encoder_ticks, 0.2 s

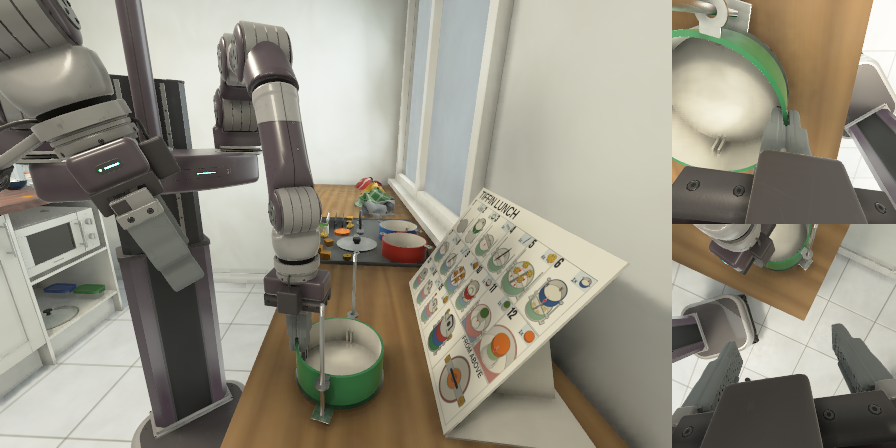R joints -5 32 25 76 29 47 -100, 527 -65 1120, 3 36 -93, 100 -9 0, 94. L joints -12 57 28 69 -1 26 -38, 501 98 915, 1 0 -100, -77 -63 -1, 4. Torso joints 875. Base. Camera 866 -113 1250, -75 59 -30, 61 79 1
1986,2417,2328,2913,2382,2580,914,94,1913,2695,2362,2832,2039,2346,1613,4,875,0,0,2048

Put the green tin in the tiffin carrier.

1986,2417,2328,2913,2383,2580,913,94,1912,2695,2361,2831,2039,2347,1615,16,875,0,0,2048
